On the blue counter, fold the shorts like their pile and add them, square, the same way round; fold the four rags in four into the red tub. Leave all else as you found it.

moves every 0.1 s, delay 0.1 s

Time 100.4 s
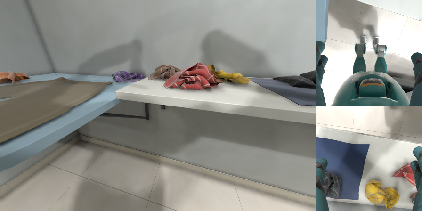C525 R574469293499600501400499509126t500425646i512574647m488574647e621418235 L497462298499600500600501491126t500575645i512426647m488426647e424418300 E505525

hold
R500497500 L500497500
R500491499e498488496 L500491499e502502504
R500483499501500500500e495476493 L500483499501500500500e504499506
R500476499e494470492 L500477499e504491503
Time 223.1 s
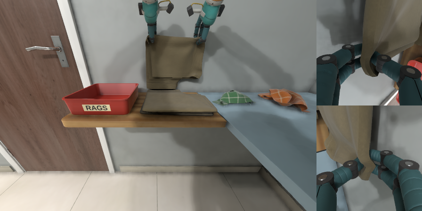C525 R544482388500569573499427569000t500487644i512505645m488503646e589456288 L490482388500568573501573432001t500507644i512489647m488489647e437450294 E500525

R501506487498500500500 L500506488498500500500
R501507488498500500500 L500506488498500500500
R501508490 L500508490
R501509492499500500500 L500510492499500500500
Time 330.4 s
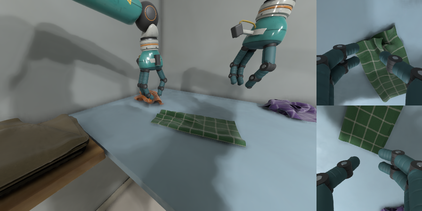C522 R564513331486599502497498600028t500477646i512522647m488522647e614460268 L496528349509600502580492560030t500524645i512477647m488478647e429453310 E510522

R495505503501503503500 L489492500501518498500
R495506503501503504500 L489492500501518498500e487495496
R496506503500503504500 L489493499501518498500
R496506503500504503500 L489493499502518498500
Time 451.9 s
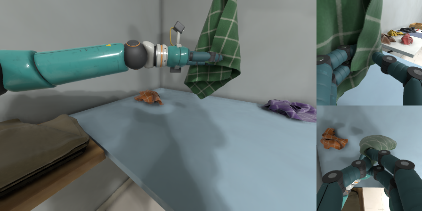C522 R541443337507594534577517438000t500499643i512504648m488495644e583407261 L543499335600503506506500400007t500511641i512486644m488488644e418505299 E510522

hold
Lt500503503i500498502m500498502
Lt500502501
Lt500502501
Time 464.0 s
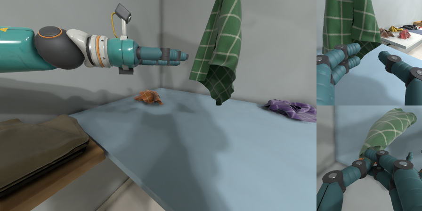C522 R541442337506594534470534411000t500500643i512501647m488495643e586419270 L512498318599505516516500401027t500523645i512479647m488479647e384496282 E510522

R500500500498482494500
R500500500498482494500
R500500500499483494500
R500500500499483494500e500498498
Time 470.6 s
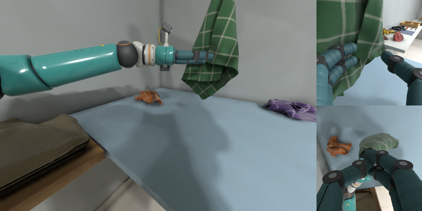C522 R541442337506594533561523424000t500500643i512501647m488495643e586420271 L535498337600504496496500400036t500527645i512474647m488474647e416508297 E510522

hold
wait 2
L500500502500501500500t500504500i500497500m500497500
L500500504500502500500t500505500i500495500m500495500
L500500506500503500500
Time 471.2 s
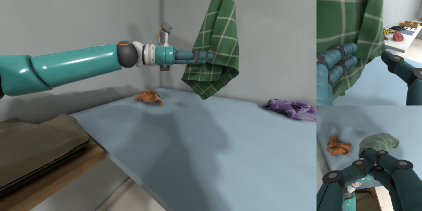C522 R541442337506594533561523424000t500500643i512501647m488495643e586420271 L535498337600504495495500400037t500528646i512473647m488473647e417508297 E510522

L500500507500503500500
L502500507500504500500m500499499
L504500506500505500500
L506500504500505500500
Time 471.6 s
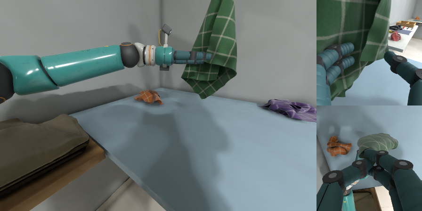C522 R541442337506594533561523424000t500500643i512501647m488495643e586420271 L536498340599503490490500401046t500532646i512469647m488469647e421508299 E510522

L507500502500504500500
L507501500
L507500499500501500500
L508500499500502500500
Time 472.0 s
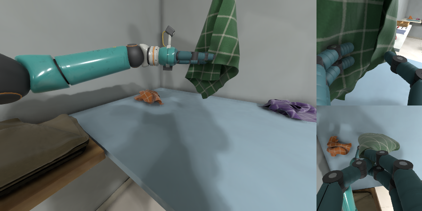C522 R541442337506594533561523424000t500500643i512501647m488495643e586420271 L538498340599503484484500401046t500532646i512469647m488469646e426507300 E510522

L508500499
L506501499500501500500
L504501500
hold
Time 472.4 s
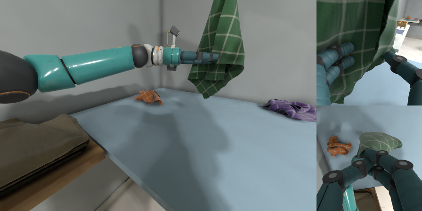C522 R541442337506594533561523424000t500500643i512501647m488495643e586420271 L542498340598503482482500402046t500532646i512469647m488469646e429507301 E510522

hold
hold
hold
hold
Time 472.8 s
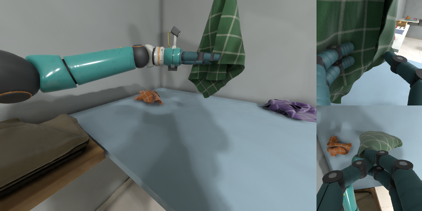C522 R541442337506594533561523424000t500500643i512501647m488495643e586420271 L542498340598503482482500402046t500532646i512469647m488469646e430507301 E510522

hold
hold
hold
hold
L501499497t500495500i500506499m500504500
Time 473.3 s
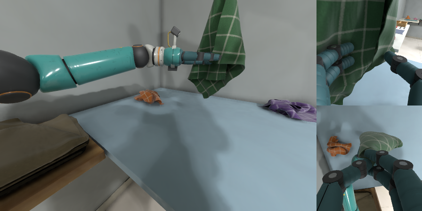C522 R541442337506594533561523424000t500500643i512501647m488495643e586420271 L542498340598503482482500402046t500532646i512469647m488469646e430507301 E510522

L503498493
L503498491t500495500i500506500m500504500
L503499492t500496500i500505500m500504500
L502500496i500503500m500504500
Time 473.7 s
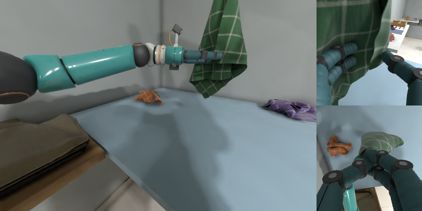C522 R541442337506594533561523424000t500500643i512501647m488495643e586420271 L543497337598503482482500402036t500527646i512474647m488473646e429507301 E510522

Lt500494498i500504499m500504499
Lt500484495i500512497m500511497
Lt500479492i500516495m500515496
Lt500486495i500511496m500511497
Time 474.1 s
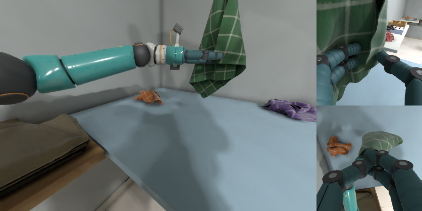C522 R541442337506594533561523424000t500500643i512501647m488495643e586420271 L543497337598503482482500402017t500516643i512483645m488481645e429508301 E510522

Lt500495499i500506499m500506499
Lt500491498i500509498m500510498
Lt500486494i500513496m500513496
Lt500485493i500514495m500513495
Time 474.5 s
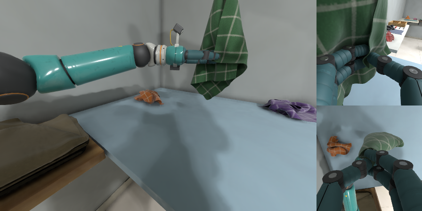C522 R541442337506594533561523424000t500500643i512501647m488495643e586420271 L543497337598503482482500402000t500504639i512493643m488492642e429508301 E510522

Lt500485492i500514494m500513495
Li500514494
Lt500486492i500514494m500513495
Lt500485492i500515494
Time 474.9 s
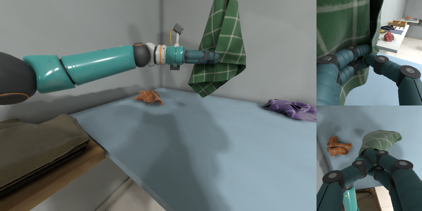C522 R541442337506594533561523424000t500500643i512501647m488495643e586420271 L543497337598503482482500402000t500501639i512494643m488495642e429508301 E510522

Li500515493
Lt500484491i500515493m500513494
Lt500484490i500516492m500514493
Lt500484490
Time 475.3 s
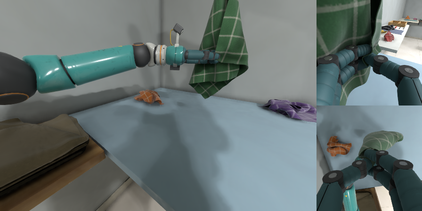C522 R541442337506594533561523424000t500500643i512501647m488495643e586420271 L543497337598503482482500402000t500501640i512495644m488495643e429508301 E510522

Li500517492
hold
Lt500483490m500514493
hold
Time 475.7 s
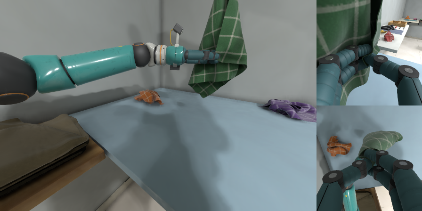C522 R541442337506594533561523424000t500500643i512501647m488495643e586420271 L543497337598503482482500402000t500501640i512496644m488496643e429508301 E510522

hold
Lt500483489i500517491m500515493
hold
Lt500482489
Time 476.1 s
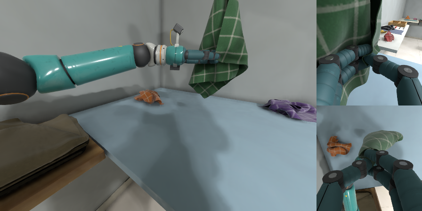C522 R541442337506594533561523424000t500500643i512501647m488495643e586420271 L543497337598503482482500402000t500501641i512495644m488496644e429508301 E510522

Li500518491m500515492
hold
hold
Lt500482488
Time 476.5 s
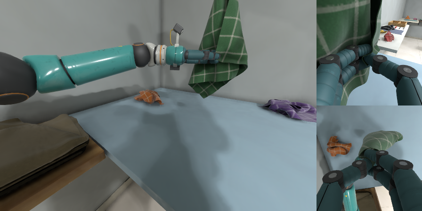C522 R541442337506594533561523424000t500500643i512501647m488495643e586420271 L543497337598503482482500402000t500500641i512495645m488496644e429508301 E510522

hold
hold
R501500500500502501500 L499499500500500501500
R502501500501505502500 L498498500501500503500
R504501499501510504500 L496497501501499504500
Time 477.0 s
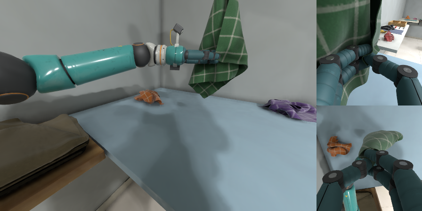C522 R541442337506594533560523423000t500500643i512501647m488495643e586420271 L543497336598504482482500402000t500500641i512495645m488496644e428507301 E510522

R505502499501514505500e505498496 L494496501501498506500
R506502500501516506500 L493496501501498507500
R506501500501517506500 L493496501501498507500
R506502499501518506500 L494496501501499507500
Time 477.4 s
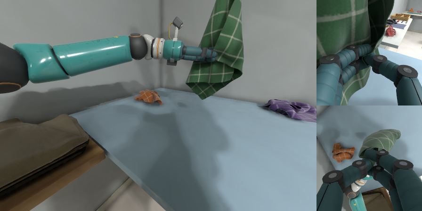C522 R543443337506594534542528414000t500500643i512501647m488494643e588420270 L541496337598512484484500401000t500500641i512495645m488496644e424502303 E510522

R506502499502518506500 L494495501501499507500
R506502500502518507500 L493495501501498507500
R506502500501518507500 L493496502501498507500
R506502499501517506500 L494495501501498507500m500515492
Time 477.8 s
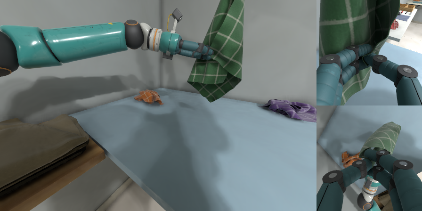C522 R546444337506594534514533407000t500500643i512501647m488494643e590421269 L538494337596523487487500401000t500500641i512495645m488496644e420494305 E510522

R506502499501517506500e505499496 L494496501500498507500
R507502500501517506500i500479487e504498496 L493496501501499507500i500519490
R506501500501517506500e504499497 L493496501501499507500
R506501499501518506500e505501497 L494495502501498508500
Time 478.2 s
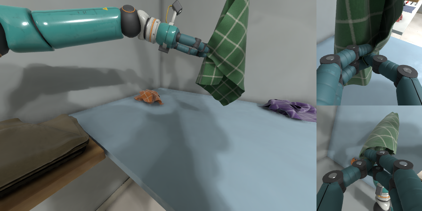C522 R549445337506594534486534407000t500500643i512501647m488493643e593421268 L535493338594533490489500401000t500500641i512496645m488497644e417487306 E510522

R506502499501518506500e505501497 L494495501501498508500m500515492
R506503500501517506500e505501497 L494497501501499507500
R506501500502517506500 L494494502502500507500
R506503499501518506500 L494495502502500507500
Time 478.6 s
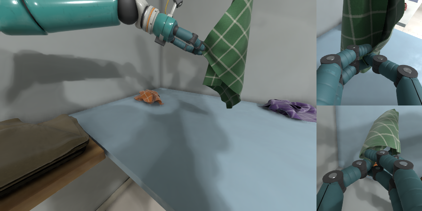C522 R552445336506594534459533415000t500500643i512501647m488493643e594421267 L532491339590544493492500400000t500500641i512496645m488497644e415479307 E510522

R506503499501518507500 L495495502501500507500
R506503500501517507500 L495495502501500507500
R505503500501517506500 L495495502502500507500t500481488
R504504500501518506500 L495495502502500508500
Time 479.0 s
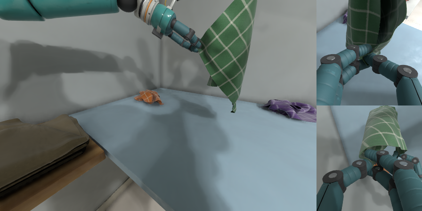C522 R554447336506594534435529430000t500500643i512501647m488493643e597422266 L529489340585553494492502400000t500500641i512496645m488497644e416473308 E510522

R504505499501518506500 L495495502502500508500e502482501
R505505500501517506500e504499496 L495496502502500507500
R505505500501517506500 L495495502501500507500m500516492
R505504499500517506500 L495495502501500507500
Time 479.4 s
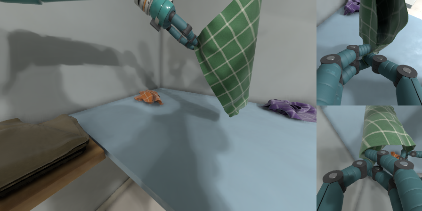C522 R556449336506594533416523450000t500501642i512502646m488492642e599422265 L527487341578562496491504400000t500500641i512496646m488497644e417466308 E510522

R505505500500517506500 L495495502502500507500
R505504500501518506500 L495495502502500507500
R505504500501518506500 L495495502502500507500
R505505500501518506500t500521486 L495495502502500508500
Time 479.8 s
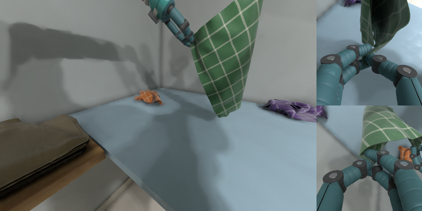C522 R558451336506594532404515474000t500501642i512502646m488492642e600423264 L524485342571570498491506401000t500500641i512495646m488497644e419460308 E510522

R505505500501517506500 L495496502502500508500
R505505500500517506500e503500497 L496496502502500507500
R505505499500517506500e502498497 L496495502502500507500
R505504499501518506500 L495495501502500507500i500520489
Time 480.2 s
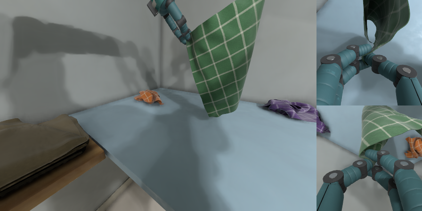C522 R561453336506595532400506501000t500501642i512502647m488492642e602424263 L522484343563578500490508401000t500499641i512495646m488497644e421455309 E510522

R505504499501518506500 L496494501502500507500
R505505500501517506500 L497495502502499507500
R505505500501517506500 L497495502503499507500
R504505500500518506500 L497496501503500507500
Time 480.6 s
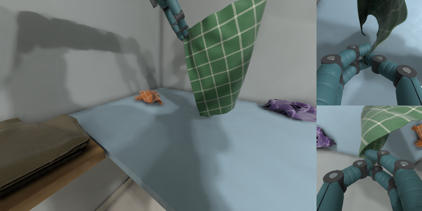C522 R563455336505595531404496527000t500501642i512502647m488492642e604424262 L520481344554584503490510401000t500499641i512496646m488497644e424450309 E510522

R504506500500518505500 L497496501503500507500
R504507501500517505500 L497495501503500507500
R504507501501518505500 L497495501503500507500
R504507500501518505500e502498497 L497495501503500506500
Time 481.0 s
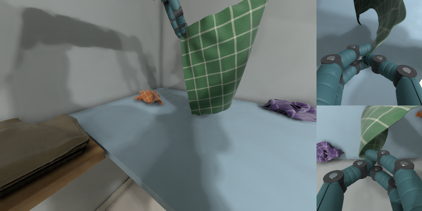C522 R565458336506595530415489552000t500501642i512502647m488492642e605425262 L518479345545589507489513401000t500499641i512496646m488497644e427446308 E510522

R504507500500517506500 L497496501503500506500
R503506501500518506500 L497495501503500507500
R504508501501518505500 L497496501503499507500
R504508501501518505500 L497495502503499507500
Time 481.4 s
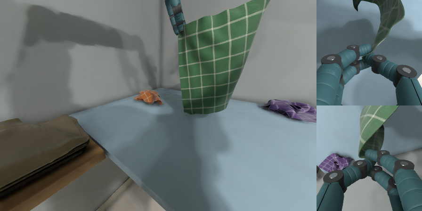C522 R566461336506596529434482573000t500501642i512502647m488491642e605426261 L516477345536593511487517402000t500499641i512496646m488497644e430442308 E510522

R504507500500518505500 L497496501503500507500
R504507500500517505500 L497495501503500507500
R504507501501517506500 L497496501503500507500
R504507501501518506500 L498495501503500507500
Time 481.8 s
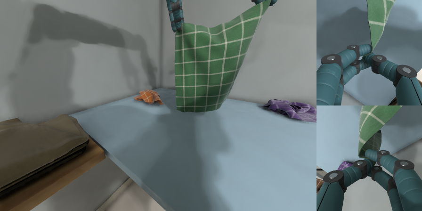C522 R568464336506596528457478587000t500501642i512502647m488491642e607427261 L515475346526595516486520403000t500499641i512496646m488498644e434439307 E510522

R504507500500518505500e501499498 L497496502503500507500
R503507500500518505500 L497496501503500507500
R503506501501518505500 L497496501503499506500
R504507501501518505500 L497495501504499506500
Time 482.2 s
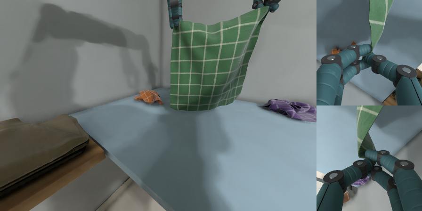C522 R570467336505596527484475595000t500501642i512502647m488491642e607427261 L513473347516597520484523404000t500499641i512496646m488498644e438436306 E510522

R504508500501517505500 L497495502503500507500
R503506500500515505500 L498496501502500506500
R503505501500512504500 L499497500502500505500
R502503501500507502500 L498499501
